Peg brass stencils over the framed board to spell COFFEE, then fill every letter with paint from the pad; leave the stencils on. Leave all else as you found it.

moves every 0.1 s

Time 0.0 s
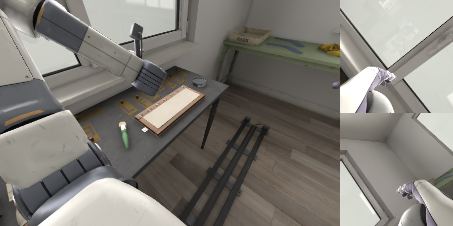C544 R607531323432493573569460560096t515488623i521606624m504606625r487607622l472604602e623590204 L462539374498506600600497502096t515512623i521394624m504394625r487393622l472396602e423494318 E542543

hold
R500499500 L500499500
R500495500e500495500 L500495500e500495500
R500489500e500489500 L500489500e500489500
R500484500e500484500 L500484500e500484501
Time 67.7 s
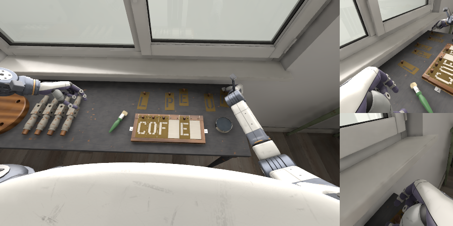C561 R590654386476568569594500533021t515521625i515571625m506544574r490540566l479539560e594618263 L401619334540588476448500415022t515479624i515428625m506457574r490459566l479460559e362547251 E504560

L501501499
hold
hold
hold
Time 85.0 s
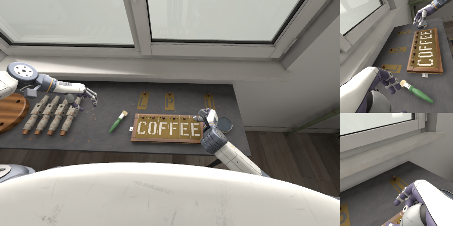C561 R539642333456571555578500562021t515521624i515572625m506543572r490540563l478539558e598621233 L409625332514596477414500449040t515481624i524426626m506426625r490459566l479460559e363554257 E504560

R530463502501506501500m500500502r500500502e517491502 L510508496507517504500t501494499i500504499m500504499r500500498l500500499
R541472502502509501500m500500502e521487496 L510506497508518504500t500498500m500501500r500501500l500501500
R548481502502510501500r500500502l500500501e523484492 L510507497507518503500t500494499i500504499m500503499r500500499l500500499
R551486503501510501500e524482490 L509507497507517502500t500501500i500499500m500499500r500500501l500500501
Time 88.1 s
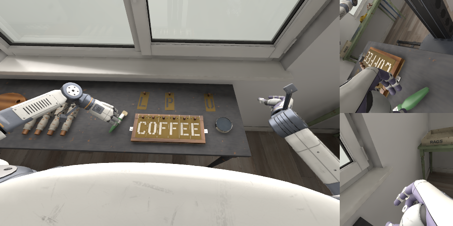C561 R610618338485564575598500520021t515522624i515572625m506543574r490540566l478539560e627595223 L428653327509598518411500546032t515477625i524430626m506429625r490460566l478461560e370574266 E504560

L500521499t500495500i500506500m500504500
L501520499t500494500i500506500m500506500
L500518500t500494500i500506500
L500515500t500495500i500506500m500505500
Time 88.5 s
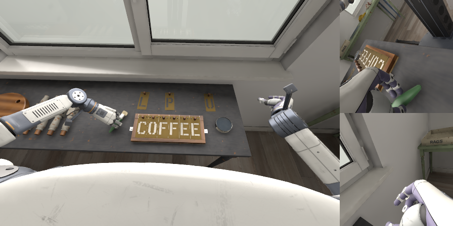C561 R610618338485564575598500520021t515522624i515572625m506543574r490540566l478539560e627595223 L428661327510598518411500546019t515470625i524438626m506436626r490460566l478461560e372578267 E504560

L500509500t500495500i500506500m500506500
L500504499t500499500i500502500
Lt500494498i499504498m500501499
Lt501486496i499506498m500503498r500500498l501500498
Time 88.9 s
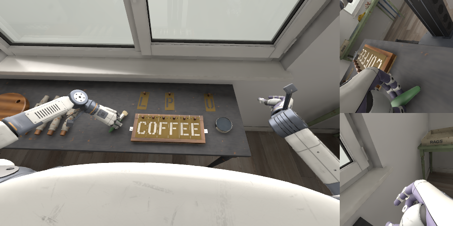C561 R610618339485564575598500520021t515522624i515572625m506543574r490540566l478539560e627595223 L428662327509598518411500546017t515471625i524440626m506438625r490460566l478461560e372579267 E504560

L500501500500499500500t502478493i498509497m500507497r500500497
Lt503477492i498511496m500509496r500500497l501500497
Lr500500497
Lt503479493r500500497l500500498
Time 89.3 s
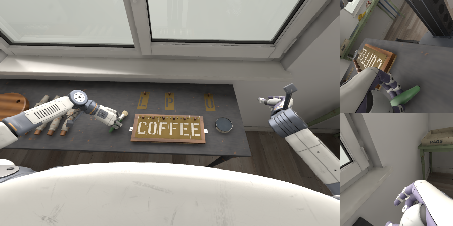C561 R610618338485564575598500520021t515522624i515572625m506543574r490540566l478539560e627595223 L428662327509598519411500545015t514469624i524440626m506439625r490460562l479461556e372579267 E504560

Lr500500497l500500498
L500499500
L500492500r500500497l501499498
L500483500
L500471501r500499497l500499498
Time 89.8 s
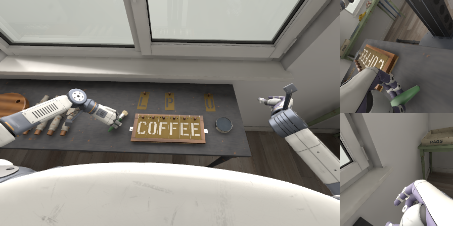C561 R610618338485564575598500520021t515522624i515572625m506543574r490540566l478539560e627595222 L428659327509598518411500545015t515469624i524440626m506439625r490460559l479460553e371577266 E504560

L501464500
L504461500
L510463500499500500500r499499499l500499499
L519471501496495502500
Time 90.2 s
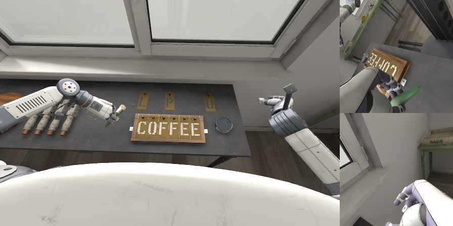C561 R610618338485564575598500520021t515522624i515572625m506543574r490540566l478539560e627595223 L430643327509598518411500545015t515469624i524440626m506439625r490459557l479459552e369571265 E504560

L526482501493489503500e504501511
R500500500 L534490502491486504500t504479493r500498499e508507516
L540495502490485504500e512513520
L544497501489485503500
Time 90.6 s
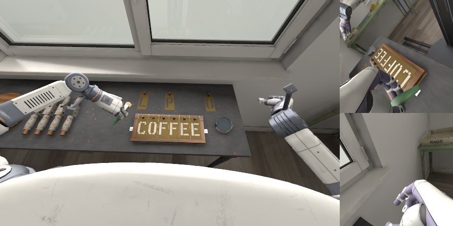C561 R610618338485564575598500520021t515522624i515572625m506543574r490540566l478539560e627595223 L443638327501600507404499528015t515469625i524440626m506439625r490457556l478458551e372574272 E504560

L544497501489484502500
L543497502490484502500
L543497502490485501500
L543497501489485500500
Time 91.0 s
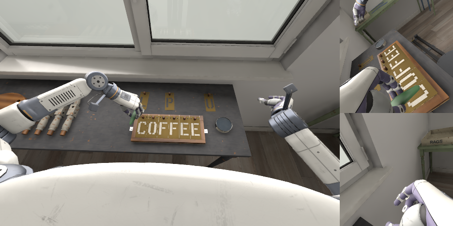C561 R610618338485564575598500520021t515522624i515572625m506543574r490540566l478539560e627595223 L461637327499600491400499506015t515469625i524440626m506439625r490457556l478458551e379581281 E504560

L543497502489484500500
L542497502489484500500
L541497502489485499500
L542497501489485498500
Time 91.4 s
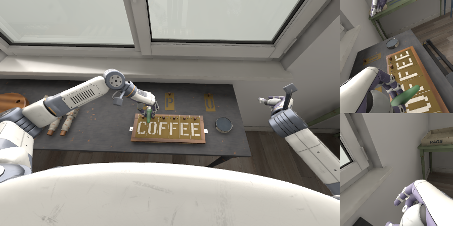C561 R610618338485564575598500520021t515522624i515572625m506543574r490540566l478539560e627595223 L479636328503597475401499484015t515469625i524440626m506439625r490457556l478458551e389588289 E504560

L542498501490484498500e522510515
L542498501490484497500
L541497501490485496500
L541498501490485496500
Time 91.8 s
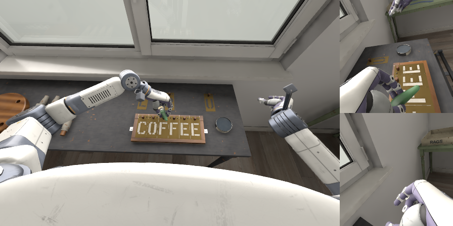C561 R610618338485564575598500520021t515522624i515572625m506543574r490540566l478539560e627595223 L497635328513592462407498463015t515469625i524440626m506439625r490457556l478458551e399593295 E504560

L541498501490484495500
L541498501490484495500
L541498500491485494500
L541498500491485494500
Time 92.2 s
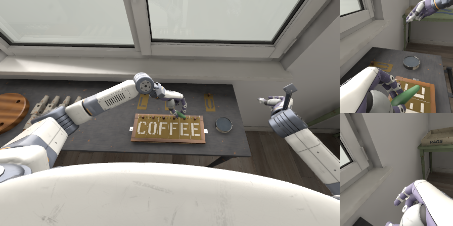C561 R610618338485564575598500520021t515522624i515572625m506543574r490540566l478539560e627595222 L516633328529584454418498443015t515469625i524440626m506439625r490457556l478458551e409599297 E504560

L540498500491484493500
L541497500492484493500
L540498499492485493500
L540498499493485492500
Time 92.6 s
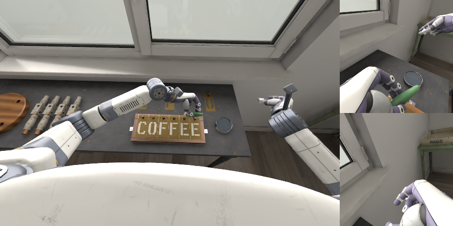C561 R610618338485564575598500520021t515522624i515572625m506543574r490540566l478539560e627595222 L534632328548574453432497427015t515469625i524440626m506439625r490457556l478458551e420606297 E504560

L540499499493484491500
L541498499494484491500
L541498499494484491500
L541498499495484491500e535521481
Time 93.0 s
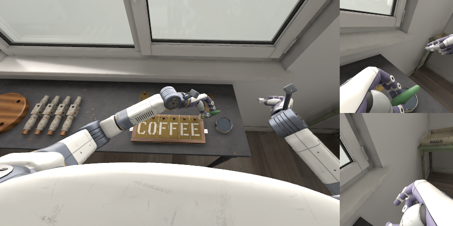C561 R610618338485564575598500520021t515522624i515572625m506543574r490540566l478539560e627595222 L552631328567562459450497414015t515469625i524440626m506439625r490457556l478458551e433614291 E504560

L541499498495484490500e539521476
L542499498496485490500e544521469
L541500498496485490500e547518465
L535504498497486491500e539513468
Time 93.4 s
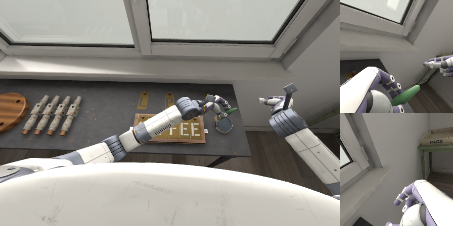C561 R610618338485564575598500520021t515522624i515572625m506543574r490540566l478539560e627595222 L570630328583549472470496405015t515469625i524440626m506439625r490457556l478458551e451622279 E504560

L526508499498488492500e528508475
L516512499499493495500e515503488
L508514499e504499500
L503510500500499500500e500499504
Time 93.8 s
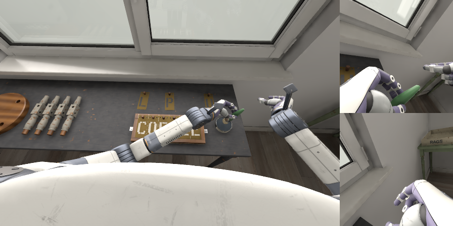C561 R610618338485564575598500520021t515522624i515572625m506543574r490540566l478539560e627595223 L578634328589542480480496402015t515469625i524440626m506439625r490457556l478458551e458624274 E504560

hold
hold
L500500500
L500501500
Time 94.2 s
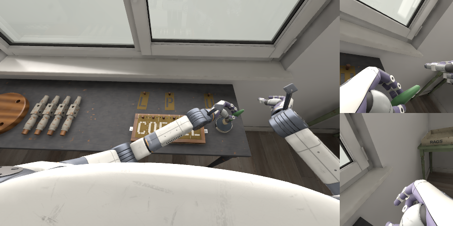C561 R610618338485564575598500520021t515522624i515572625m506543574r490540566l478539560e627595223 L578635328589542481481496402015t515469625i524440626m506439625r490457556l478458551e458624274 E504560

L500504499
L501508498e498499503
L501510499e497498506
L500509501e497498506
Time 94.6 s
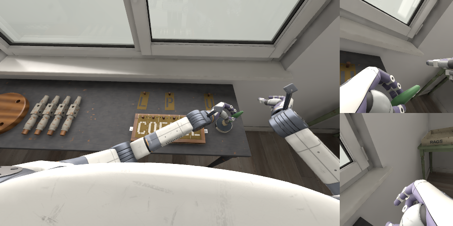C561 R610618338485564575598500520021t515522624i515572625m506543574r490540566l478539560e627595223 L579638327589542481480496402015t515469625i524440626m506439625r490457556l478458551e457624275 E504560

L499507500e497498505
L499505500e497498504
L500503500
hold
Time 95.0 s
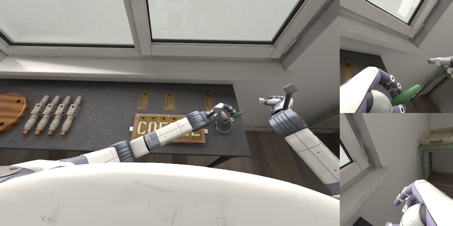C561 R610618338485564575598500520021t515522624i515572625m506543574r490540566l478539560e627595223 L579640327589541481480496402015t516469625i524440626m506439625r490457556l478458551e457623277 E504560

hold
hold
hold
hold
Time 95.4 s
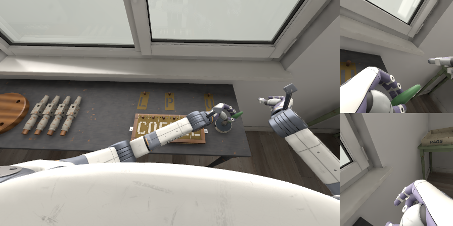C561 R610618338485564575598500520021t515522624i515572625m506543574r490540566l478539560e627595223 L579640327589542481480496402015t516469625i524440626m506439625r490457556l478458551e457623277 E504560

hold
hold
Lt501478493
hold
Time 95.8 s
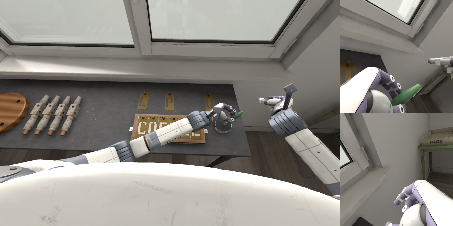C561 R610618338485564575598500520021t515522624i515572625m506543574r490540566l478539560e627595223 L579640327589542481480496402015t516469625i524440626m506439625r490457556l478458551e457623277 E504560

hold
L497493501499500498500
L493486501497499495500
L482482501
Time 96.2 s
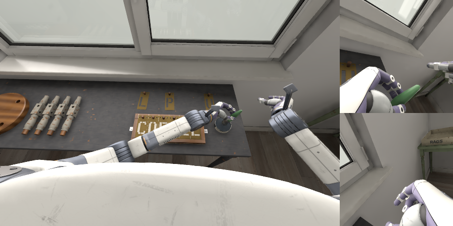C561 R610618338485564575598500520021t515522624i515572625m506543574r490540566l478539560e627595222 L577636327591537480481494402015t515469625i524440626m506439625r490457556l478458551e455623277 E504560

L468485500499500498500
L457491501
L451497501e451496503
L449500501e447493502
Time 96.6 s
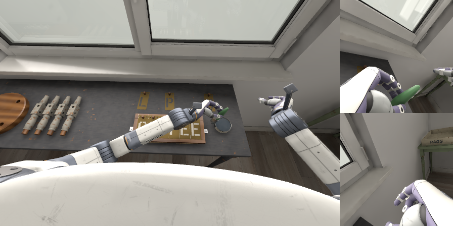C561 R610618338485564575598500520021t515522624i515572625m506543574r490540566l478539560e627595222 L558633328591537480481494402015t515469625i524440626m506439625r490457556l478458551e439623277 E504560

L451502501
L459507500
L468512500
L483509500
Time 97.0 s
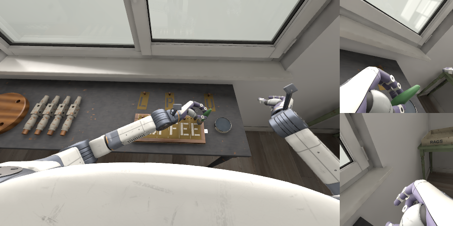C561 R610618338485564575598500520021t515522624i515572625m506543574r490540566l478539560e627595222 L542636328591537480481494402015t515469625i524440626m506439625r490457556l478458551e421620276 E504560

hold
hold
hold
hold
hold
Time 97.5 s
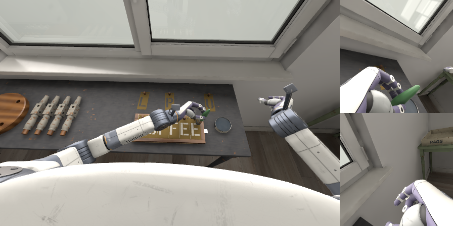C561 R610618338485564575598500520021t515522624i515572625m506543574r490540566l478539560e627595223 L542636328591537480481494402015t515469625i524440626m506439625r490457556l478458551e420619276 E504560

L500501500499500503500
L500503500499500505500
L500506500
L500508500
